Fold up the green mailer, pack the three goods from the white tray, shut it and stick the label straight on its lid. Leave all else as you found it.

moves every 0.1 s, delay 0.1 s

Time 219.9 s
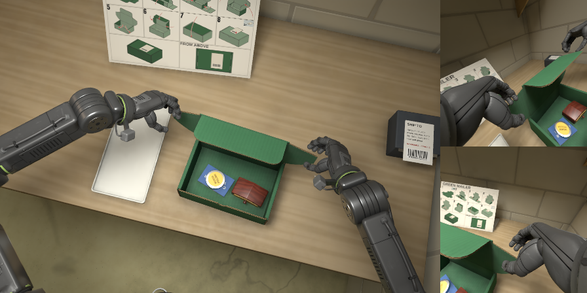C572 R548744328450584522533496594028t513519604i518560605m503560605r489561602l477562591e583715223 L470744349542589481440511420028t512481604i517441605m503441605r490440602l477438592e376712296

L509501513492479495500
L508504513494482496500
L505503509496488497500
hold
hold
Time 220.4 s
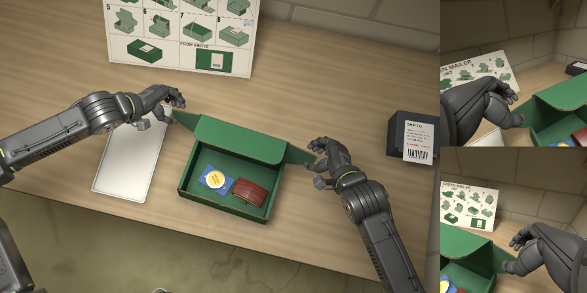C572 R548744328450584522533496594028t513519604i518560605m503560605r489561602l477562591e583715223 L474744354552584485465505406028t512481604i517441605m503441605r490440602l477438592e378710298

L500500498
hold
R500500499
R499506501 L500506499
R498514502500499500500 L501514499
R497520503 L501520500500499500500e503503502
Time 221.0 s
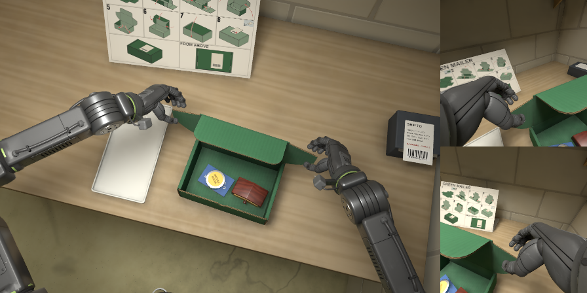C572 R548745328450584522533496594028t513519604i518560605m503560605r489561602l477562591e583716223 L474745354553584485467504406028t512481604i517441605m503441605r490440602l477438592e379711298

R497522503 L501522500
R497523503 L501522500501499500500
R497522502 L500522499
R497516501 L500516499
hold
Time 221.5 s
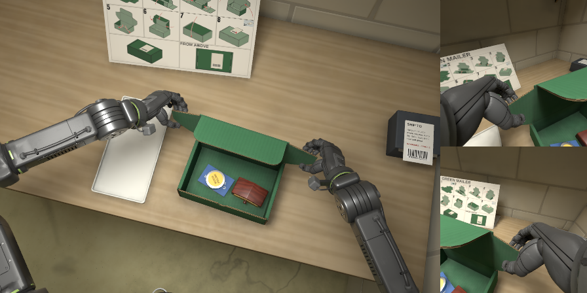C572 R547754330449584521532496594028t513519604i518560605m503560605r489561602l477562591e582720225 L474754355553584486467505406028t512481604i517441605m503441605r490440602l477438592e379713298

hold
Rt500502500i500498500m500498500r500497500l500498500 Lt500498500i500503500m500502500r500502500l500502500
Rt500504500i500495500m500495500r500494500l500495500 Lt500495500i500505500m500505500r500505500l500505500
Rm500495500l500495500 Li500505500l500505500
Rt500504500i500495500m500495500r500494500l500495500 Lt500496500i500506500m500505500r500505500l500505500
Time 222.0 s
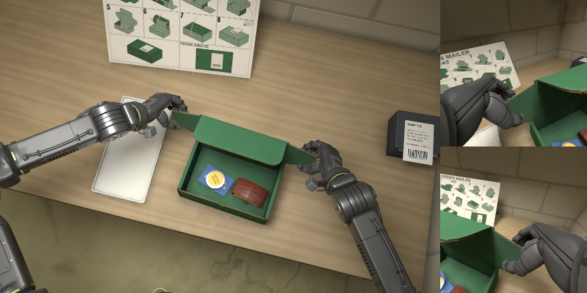C572 R547756330449584521533496594025t513520604i518558605m503558605r489558602l477560591e582721226 L474756355553584486468505406024t513479604i517443606m503442605r490442602l477440592e379714298

Rt500503500i500495500m500495500r500494500l500495500 Lt500496500i500506500m500505500r500505500l500505500
Rt500503500i500495500m500495500r500494500l500495500 Li500506500m500505500r500505500l500505500
Rt500503500i500495500m500495500r500494500l500495500 Lt500496500i500500499m500505500r500505500l500505500
Rt500503500i500495500m500495500r500494500l500495500 Lt500496500m500505500r500505500l501505500
Rt500504500i500495500m500495500r501494499l500495500 Lt500496500i500498500m500505500r500505500l501505500
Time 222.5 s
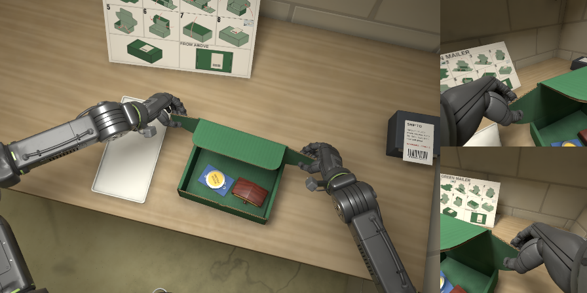C572 R547756330449584521533496594012t513525604i518550605m503550605r489549603l476552592e582721226 L474756355553584486468505406011t513473604i518450606m503450605r490450602l476448592e379714298

Rt500504500i500494500m500494500r501494499l500495500 Lt500496500m500499500r500505500l500505500
Rt500504501i500494500m500494500r500499499l501495500 Lt500496500i500499500m500498500r500505500l500505500
Rt500504500r500501500 Lt500496500r500504500
Rt500505500m500499499 Lt500495500r500499500
Rt500505498i499497499m500498499r501500500l500495500 Lt500496498i500503499m500502499r500500499l500498500
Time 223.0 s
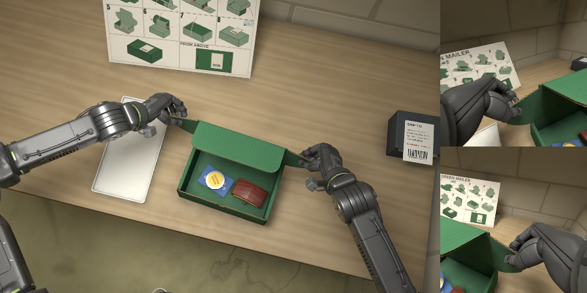C572 R547756330449584521533496594001t513530605i518543606m503543606r489544602l477545592e582721225 L474756355553584486468505406007t513468605i518447605m503451605r489456603l477455592e379714298

Rt501510496i499494498m500496498r500499500 Lt501490496i500506499m500504499
Rt501515494i499490496m501494497r500498499 Lt501487494i500508498m501505498r500503499
hold
Ri499490496m501494497 Li500504499
L499499498500499500500r501504498l500501500
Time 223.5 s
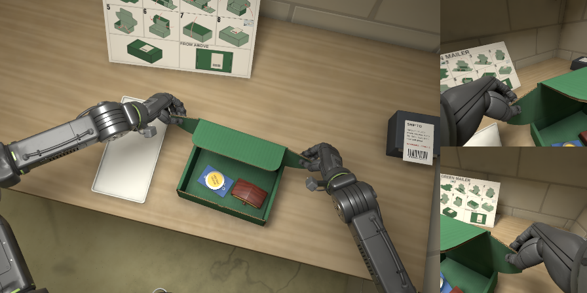C572 R547756330449584521533496594000t513532604i518543606m503543606r490544602l477540592e582721226 L474756355553584486467505406000t513465603i518452604m503453605r489454603l477454592e379714298

R498500495498504502500 L499499494497495500500
R496500491496508504500 L498500490494491499500
R494500487494512506500e502494497 L498500487491488499500r501503499
R492501486493513507500e502494496 L499500485490487499500
R490501488492513507500e500494500 L500501484489486499500
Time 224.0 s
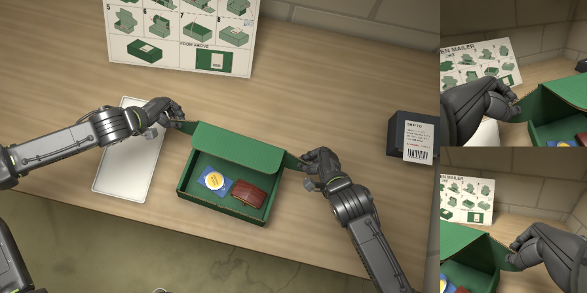C572 R546757328448582522542502591000t512531604i517542605m504543605r490543601l477540592e583720224 L473757352555582486477499403000t513465603i518453604m504453605r490454602l477455592e378714298

R489501489492513507500 L502501484489486499500t502489496
R487501491492513508500 L505501484489487499500
R485501492492513508500 L507501485488487499500
R483502494492513508500 L509501485488487499500r500501499
R482502495491513508500t503515495 L510502486488488499500
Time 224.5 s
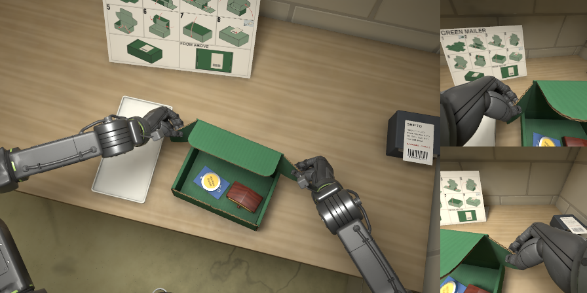C572 R542757323444579524558517580000t512531604i517542605m504542605r490543601l476540592e583718224 L474757346559579485497483402001t513465604i518451604m504453604r490457602l477455592e378713298

R481502497491512508500 L512502487488488499500
R479502499491512508500 L513503488488489499500
R479502502491512509500 L515503488487489499500
R479503503491511509500t501514495i500492497m500495498 L516504489487490499500
R483503504493507507500t500506498i500496499m500498499 L514504491490493499500t496491496i500511497m500503499r500497501l500497500
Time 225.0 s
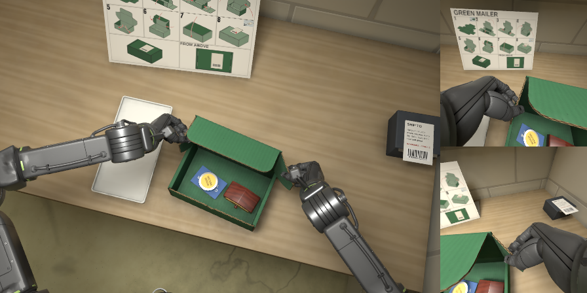C572 R537757322440576526570533564002t513529605i517544606m503544605r490543601l477540592e581717227 L478756342563576485517468407009t519468605i517441607m504451605r490457601l477455592e382712300

R487503503t499501500i500499500m500499500 Lt494501499i501507498m500497500r500491501l500493500
Ri500500499m500501500r500502500l500502500 Lt493509500i501504499m500493501r500491500l499489500
Rt499503499i500503500r500503500l500503500 Lt492510500i501504499m500492500r500492500l500489500
Rt498504499i500502500m500503500r500504500l500504500 Lt492509499i502505498r500492500
Rt498502498i500507500m500506500r500506500l500505500 Lt492506499i502506499l501496500
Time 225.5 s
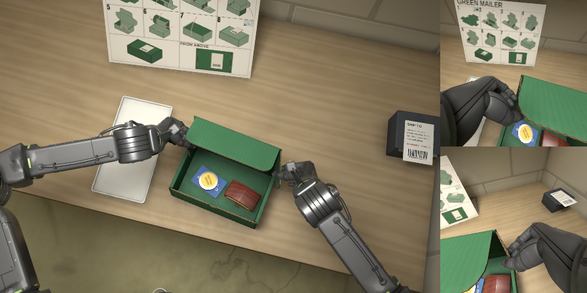C572 R534757323439575526571539558011t514521606i517545606m503544606r490545601l477542592e580717230 L480757341564575484522462410024t517478605i515438606m503444605r490447602l476443592e385711302

Rt498497498i500512498m500511499r500508500l499516501 Lt493503499i502507499
Rt498497498i501517498m500511500r500509501l500513500 L502501498499502499500t495499499i503502499r499500500l501500500
Rt498496498i502516496r500508501l500509500 Lt498491499i502503499m500501500r500503500l500503500
Rt500499500i502511497l501506499 L502500497t501486497i501505499m500503499
Rt500502501i501502500 Lt502483496i500508499m500504499
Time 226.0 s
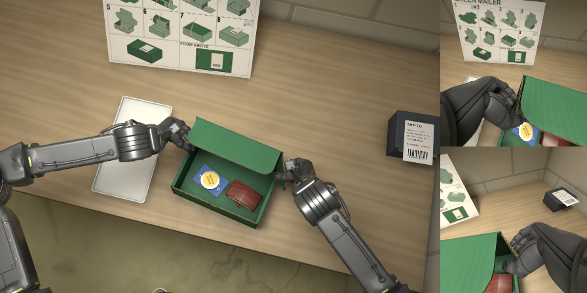C572 R533757323438574525571539559030t512518604i518563603m503558605r490557602l476556592e579717230 L480757341564575483521461410026t512478604i517438605m503443605r489444602l477442592e385711302

Rt501503501i500495503 Lt502489497i500507499m500502499
Ri500493502l500501500 Lt500500501i500502500m500500501r500501500
Ri500494501 Lt499513504i500499501m500497501r500497500l500497500
hold
hold
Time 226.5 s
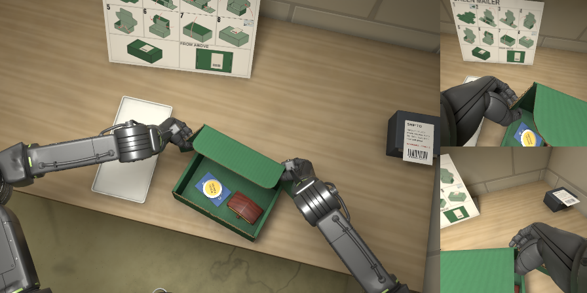C572 R533757323438574525570539559025t513521605i518558605m503558606r490558602l477560592e579717230 L481757341564574482520461410018t513474604i517442605m503444605r490444602l477442592e385711302

R503499498502498499500 L497499501503503500500t500503500e499496499
R507499498504495497500 L494499504505506500500i501501500
R511499498506492496500 L492499506507508500500
R512499499507491495500 L491499506508508500500i500501500
R512499499507491495500e506501492 L490499506508508500500
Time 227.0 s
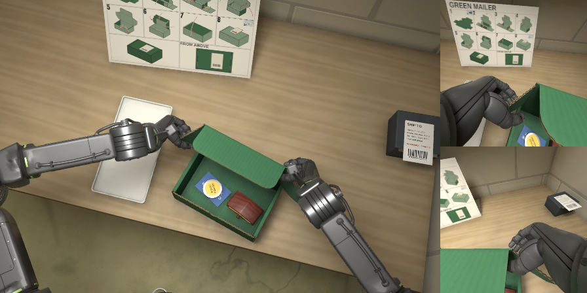C572 R536757323439575524568534565024t513521605i518558605m503558606r490558602l477560592e580718229 L479757342563575482514466407024t513479604i518442605m503442605r490442602l477441592e384711301

R512497499507492495500t500498500i500502500m500502500r500502500l500502500e505500492 L489497505508509500500t500503500i500498500m500498500r500498500l500497500
R511482495506492494500t500492500i500508500m500508500r500508500l500507500e505491491 L489481502508509501500t500508500i500492500m500492500r500492500l500492500e494501496
R509465491504492492500t500492500 L488465499509508503500l500492500e490491493
R505459490503491488500l500506500 L491459496510509507500
R501465492502490484500 L494465494512510511500
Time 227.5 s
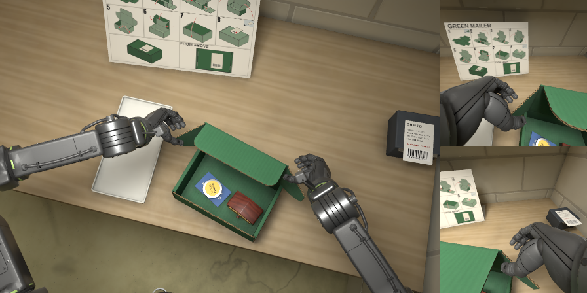C572 R540751322443579524562522576038t513514605i518565605m503565606r490565602l477566592e583715224 L474751344559579484503478403037t512485604i518436606m503435605r490435602l476433592e379711298

R499474495501489481500l500501500 L498474494512511514500
R499479497500489481500 L500480496512510515500
R499486498500492486500 L501486498509507511500
R499492498 L500492498505504506500
hold
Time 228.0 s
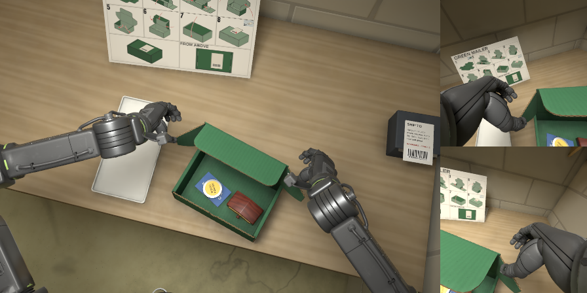C572 R541741320460590518554507584040t513512605i518566605m503566606r490566602l477568592e582708225 L473741343542590490492493401039t512487604i518435605m503434605r490434602l477432592e380705298

hold
hold
hold
R499500499501493498500t500496500i500505500m500505500r500505500l500505500 L504499500502508500500t500505500i500495500m500495500r500495500l500495500
R498499498502486497500t500495500i500506500m500506500r500506500l500506500 L508499501503516501500t500507500i500493500m500493500r500493500l501496500
R497499498502480496500t500495500 L511499502504522502500
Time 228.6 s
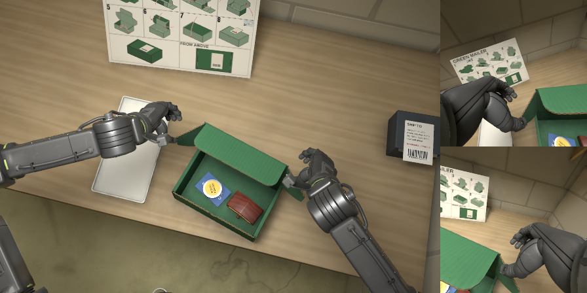C572 R541741320462591517550505586044t513511605i518568605m503568606r490568602l476571592e582707225 L473741343541591490487495401044t512489604i518432606m503432605r490432602l476429592e380704298

R497499499502478496500 L511499502504524502500m500497500l500497500
R496500499502478496500 L511499502505524502500
R496499499502478496500 L510499502505524501500e507501504
R496499498502478496500 L510499501505524501500
R496499498502478496500 L510499501505524501500l500499500
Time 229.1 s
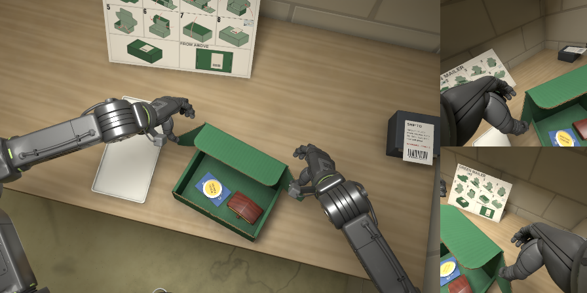C572 R539741319464593507521501598051t513507605i518571605m503571606r490572602l476574592e582710225 L478741344533593482453499411053t512493604i518428605m503428605r490427602l476425592e383706299

R496499498502478496500 L510499501505524502500
R497499499502478496500 L509499501505524502500
R497499499501477496500e495503509 L508500501504524502500
R497500499501477495500 L508499501504524501500
R497499498502478495500 L508500501504524501500
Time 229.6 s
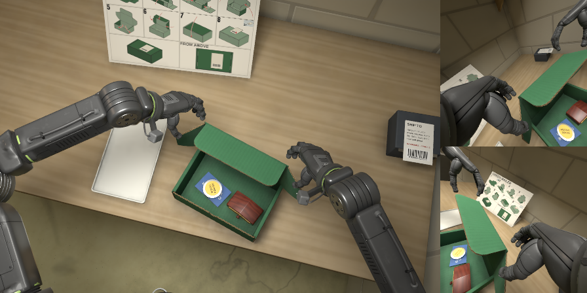C572 R538741319468595498487498599051t513507605i518571605m503571606r490572602l477574592e581712227 L481741345523595478425503433053t512494604i518428605m503428605r490427602l477425592e388707302

R497499498502478496500 L507499501505524502500
R497499498502478496500 L506499500505524502500
R497500499502478496500 L506499500505524502500e521503507
R498500499502478496500 L504500500505524501500e521503507
R498502499502479496500 L503502500505523501500e522502507
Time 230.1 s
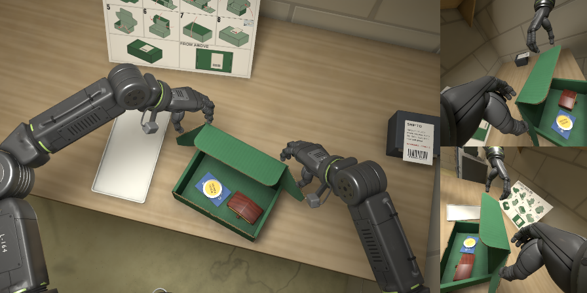C572 R537741319477597491456497590051t513507605i518571605m503571606r490572602l477574592e579714231 L484741346512597478407504464053t512494604i518428605m503428605r490427602l477425592e395710305

R499518500501485497500 L503517501503518501500
R500535501 L503532502502512501500
R501543501500497499500e498518504 L502541502
R501540501500500499500 L502540501t500499500r500502500l500502500
R499525500501506500500i499499500 L501527498500496499500i500501500m500501500r500501500l500500499
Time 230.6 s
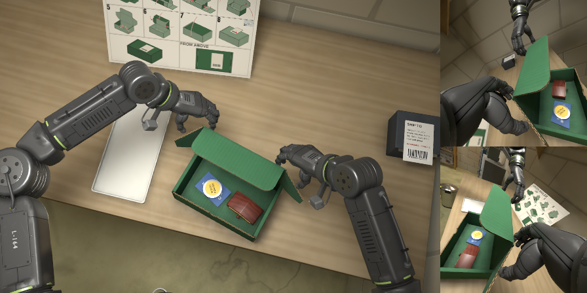C572 R537752319481598489441498581052t513507605i518572605m503571606r490572602l477574592e577719234 L485751347507598479401504484053t512494604i518428605m503428605r490427602l477425592e401714307

R496512498501513502500 L501514494499491498500
R493504496502518503500t500501500 L501504492498487497500l500498499
R492501495502520503500 L502500491498487497500l500498499
R492500495502520503500 L503500492498486497500
R493500496501520503500 L503500493498487497500t501498500l499498499
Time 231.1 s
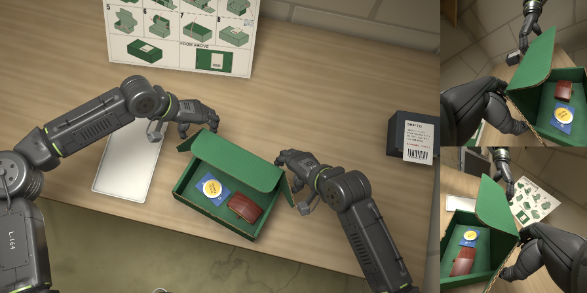C572 R535757319477597495459495591052t511506604i517571605m503571606r490572602l477574592e579721230 L486757345513597479404506471052t512493604i518429605m503429605r490428602l478429593e397717306

R493500497501520503500t502502500 L503501494497489497500i500501500m500501500
R492500497502519504500t502501500r500499500l500499500 L502501494498492497500r500501500l499498499
R492500497502515504500t503502500m500499500e503494496 L502501495498494497500t501494500i500502500m500501500l499498499
R493501497502511504500t503503500i500499500l500499500e503496497 L502501495498494497500t501489500i500505500m500503500r500502500l500499499
R494501498502507503500t503506500i500497500e502498499 L502500495498494496500t502482498i500508499m500505499l499499499
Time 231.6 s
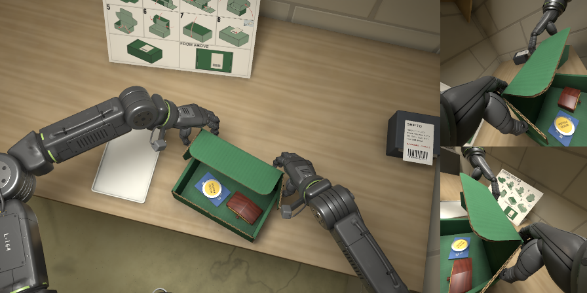C572 R533757318472596504485492599053t510506604i517571605m503571606r490571602l477573592e582719226 L488757343520596478410509458050t512492604i518430605m503429605r490429602l477430593e394717305

R495501499502506503500t503512500i500494500m500497499r500498500l500499500e500502499 L502501495498495496500t502485499r500506500l499502499e498500499
R495501500502506503500t503519499i500491500m500495499 L503501495499495496500t502490499l499503498e497498499
R495501500502505503500t503517498m500495499r500498500l500498500 L503501495499495496500t501498500i500502500m500500501r500503500l500500499
R495501500502505503500t502500500i501502500m500500501 L504501494499496496500t500501500i501500500m500499500r500498500l501501501
R495501500502505503500t502497500i501503500m500500501r500497500l500497500 L504501494498496496500t500502500i500499500m500500501r500497500l501499502
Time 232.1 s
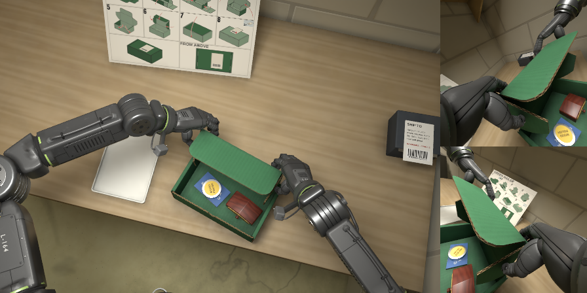C572 R531757318469595508494489599037t511515604i517564605m503566605r490569602l477571592e582719225 L489758342526594478414512451036t512483604i517434605m503434604r490434602l477434592e391717304

R494501500503505504500t502496500 Lt500501500m500501500r500499500l501502501
R494501500503504504500t503499501 Lr500501500l500502500
R496501500 Li500501500
Rt504501501 Ll500502499
Ri500499500 Lt502497500l500502499
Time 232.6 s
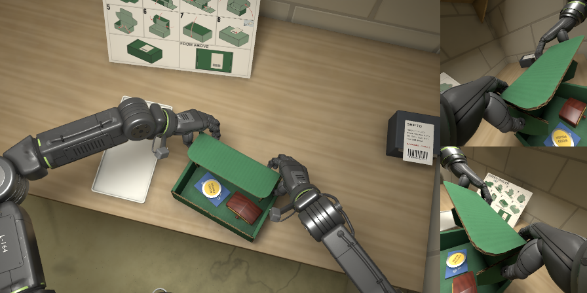C572 R529758319464592514500486599044t511510605i518567605m503567606r490566602l477568592e583720224 L490758340530593477416514448040t510486604i517434605m503434605r490433602l478437594e391717304

Rt504502500 Ll499500499
Rt505503500 Lt503497500l499499499
Lt503496500l499497499
Rt505503500 Ll499497499
Rt504503500 Lt503496500l499497499
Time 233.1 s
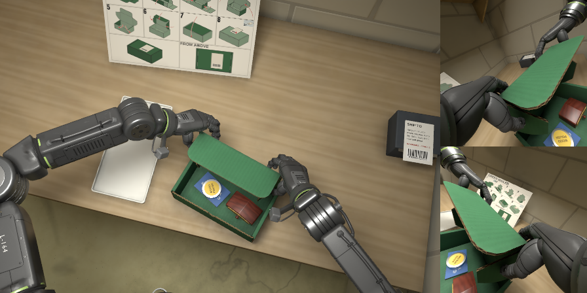C572 R529758319464592514501485599042t512511605i518566605m503567606r490566602l477568592e583720224 L490758340530593477416514448038t511485604i517434605m503434605r490433602l479442595e391717304

Rt504503500 Ll499497499
Rt504503500 Lt503497500l499497499
Lt503497500l499497499
Ll499497499
R498500500500501500500 L500500500l499497499
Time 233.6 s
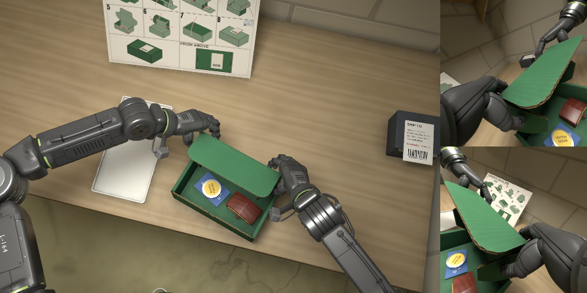C572 R529758319464592514501485599041t513513605i518566605m503567606r490566602l477568592e583720224 L490758340530593477416514448037t512484604i517434605m503434605r490433602l478442595e391717304

R496501498503501499500 L498501498502501498500l499497499
R494502493507500497500 L495502493506501495500t503498500l499497499
R493504489510500496500 L493504489509501493500l499497499
R493504487511499495500 L493505486510500492500l499497499
R492505487512499495500 L493505486510501492500t502499500l499496499
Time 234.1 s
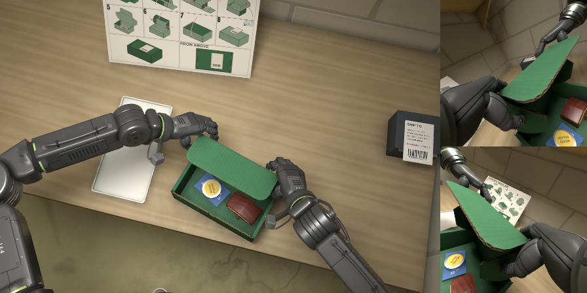C572 R527759317467592521501478598041t514513605i518566605m503566606r490566602l477568592e584722223 L488759339535592483417522450037t513483604i517433605m503434605r490433602l478442595e387719303

R493506487512499495500 L493506487511501492500m500501500r500501500l500499499
R493507488512499494500t502501500 L493506488511501493500t501499500l500497499
R493507488512500494500 L494507488511500493500l499497499
R494507489512500493500t501501500 L494507488511500494500i501502501l499496499
R494508489511500493500 L494508489512500494500i501503501l499496499
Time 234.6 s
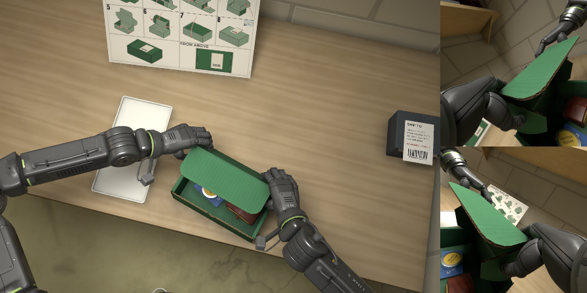C572 R525761313474589537497461592041t514513605i518567605m503566606r490566602l477568592e585728217 L486761335545589497420539455037t513483604i517433605m503435605r490434602l479443595e379721299

R495508490511500492500t501500500 L495508489512501494500t501500500m500499500r500499500l499496499
R496509490511500492500r500501500 L495508490512501494500t500499500i500504500m500500499r500501500l500499499
R496509491511499492500l500501500 L494509491512501495500t500501500i500502500m500499500r500499500l499496499
R497510491510499492500t501500500i499500501 L494510492512501496500t500499500i500504499m500501500r500501500l499496499
R498510491510498491500t500500499m500501500 L494511493512502496500t500501500i500502499m500499500r500498500l499495499
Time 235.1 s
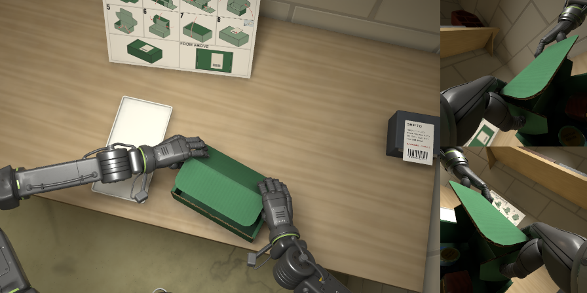C572 R523764309483585550492448585042t514512605i518567605m503566606r490567602l476568592e585736213 L484764331551585511423552463038t512484604i518433606m503435604r490434602l479443595e374726294

R499511491509497491500t499500500i499500500 L494511494512503496500m500499500l499496499
R499510491509496491500e500510489 L493511495512504496500l499496499
R500510492508494492500i500499499e501506489 L493511496511505497500l499496499
R500508493506495494500t500502500 L494509497509505498500l499496499
Ri501498500 Li499505500
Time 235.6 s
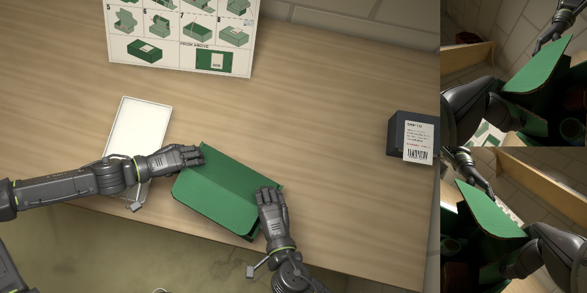C572 R523768306490579560481439577045t513510604i517568605m503567606r490567602l476569592e585742209 L481768329557579523424561477041t512486604i518431605m503434605r490432602l479441595e370733290

Rt500503500i501498500 Lt500498499i499505499l499497499
Ll499497499
Rt500503500i500497500 Li500505499l499497499
Ri500497500 Lt500497500i500505500l499497499
Rt500503500 L498497500t501500500i500502500m500497500r500497500l499495499
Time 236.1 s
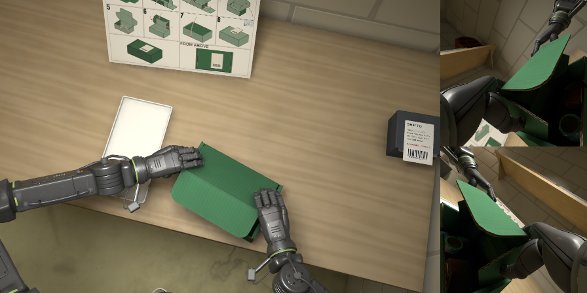C572 R523769305491578562477437575045t512511604i518568605m503567606r490567602l476569592e585742207 L480769329558577525424563482041t512486603i517432605m503434605r490432602l478441595e369734289

Ri500497500 L489485504t501508501i500496501m500491500r500492500l499488498
Ri500496500 L480471509t501517501i500490501m500486501r500487500l498480496
Rt501503500 L476458508t501517500i500486500m500488500r500489500l499483496
L480450504t500510500m500492500r500493500
L487453499498498502500m500497500l500493497
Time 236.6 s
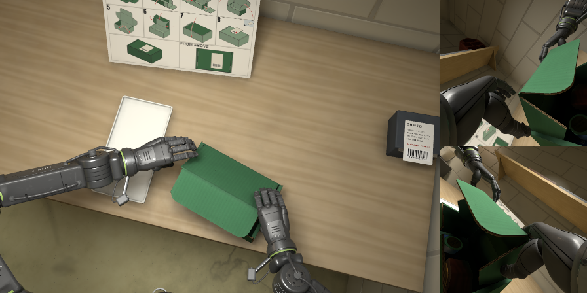C572 R523769305491578562477437575044t512511604i518568605m503567606r490567602l476569592e585742207 L474759332558577525424563482069t512502604i517421605m503420605r490420602l477424591e366722289

Rt501503500 L493462496494495504500l499494498
Ri500495499 L499474493490491507500l499495498
L502482491487488509500
L505488488486487510500
Ri500495500 L506491485485486511500
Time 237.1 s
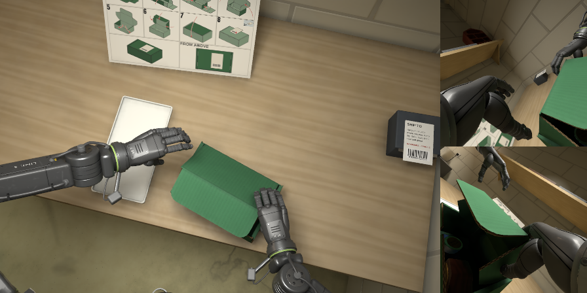C572 R523769305491578562477437575044t512511604i518568605m503567606r490567602l476569592e585742207 L472746329550584521423554467073t512503604i517418605m503418605r490418602l476418589e365704286

R500500499 L508493482485486511500
Ri500494500 L509493481485486511500e515484508
L511493480485486510500e518486510
Rt501503500 L511494479484487510500e521489512
L512494478484487510500e524484512
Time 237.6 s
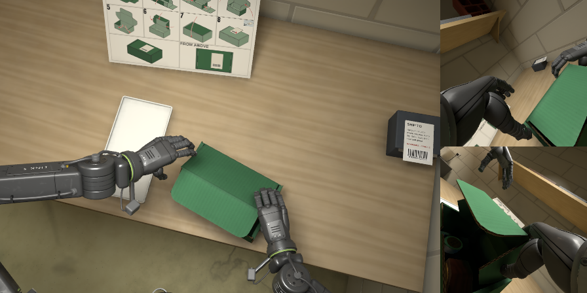C572 R523769305491578562477437575043t512512605i518568605m503567606r490567602l476569592e585742207 L475744322533594509426532441073t512503604i517418605m503418605r490418602l476418589e371696288

L512495478485487511500
Ri500494500 L513496480485486511500
Rt501503500 L513496482485486510500
L513497485485486510500
Ri500493499 L512497488485487510500
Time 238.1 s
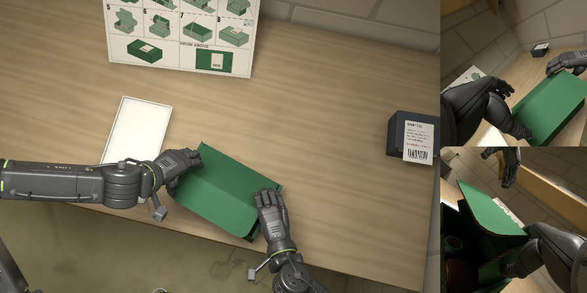C572 R523769305491578562477437575043t513512605i518568606m503567606r490567602l476569592e585742207 L480742313518598492437505422073t512503604i517418605m503418605r490418602l476418589e382688293

L515502490486488509500
L520511493488490508500
L524525496492493505500e541496512
L524538499e539505515
L519544503e531512515
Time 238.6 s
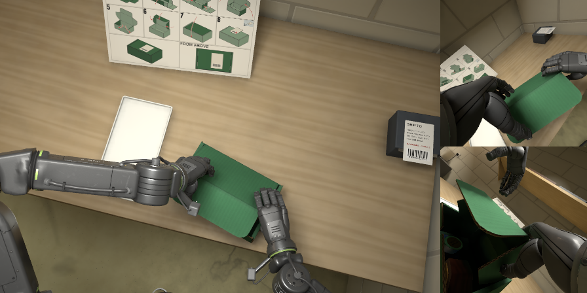C572 R523769305491578562477437575043t513512605i518567605m503567606r490567602l476569592e585742207 L488747310509597476451484415073t512503604i517418605m503418605r490418602l476418589e397682297

L512540506
L506529507
L502516505
Rt501502500
hold
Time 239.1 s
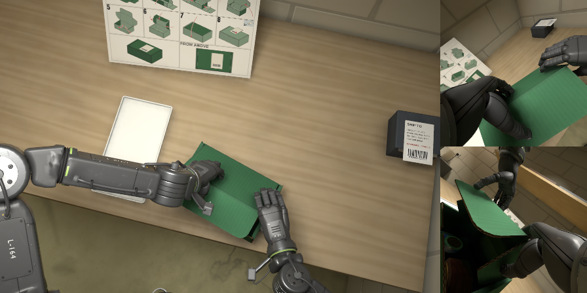C572 R523769305491578562477438575043t513512605i518566605m503567606r490567602l476569592e585742207 L493760312509597476451483414073t512503604i517418605m503418605r490418602l476418589e406686302

L499500499
hold
Lt500499500i500502500r500502500l500501501
L498502499503500499500i500501500m500502500r500501500l500501500
Rt500503499i500496500 L498504498506500496500t500498500i500502500m499500500r500501500e495508502
L497506497509500494500t500495501i500503501m500501500r500505500l500504502
L497508496511500492500t500498500i500502500r500502500l500501501
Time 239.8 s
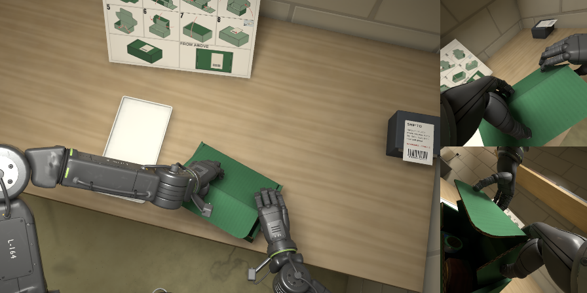C572 R523769305491578562477437575042t513511605i518566605m503567606r490567602l476569592e585742207 L493761312511597479451487414071t512502604i517419605m504418605r490419602l477419589e405687302

Ri500497500 L497509495512500492500t500496500i500503500m500502500r500501500l500504502
L497509495513500491500t500493500i500504500m500502500r500502500
Ri501500500 L497509496513500491500
Rt501502500i500503500 L498509496512500491500t500493500i500505500m500504500l501503501
Ri500504500 L498509497512500491500i500506500m500505500r500503500l501503501
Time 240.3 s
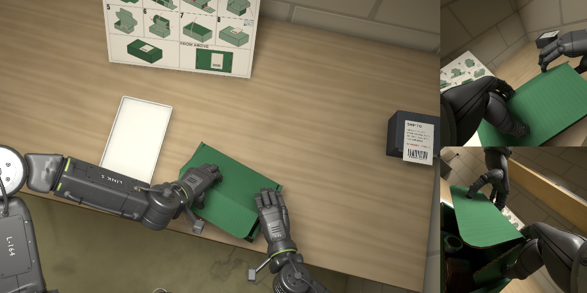C572 R523769305491578562477437575041t512512604i518563605m503567606r490567602l476569592e585742207 L492764312522597497450508414063t512497605i517423605m503420605r490421602l476423591e402694303

R501497499 L498509497512500491500t500495500i500506500m500505500l500504500
R509489494t501503501 L498509498513500491500t501494500i500506500m500505500r500503501l500503500e498522505
R519479490 L498509498512500491500t501494500i500506500r500503501l500503500
R526469490 L499508498512500491500t501493500m500504500
R528464495t500499500 L499508499512501491500t500493500i500505500l500502500
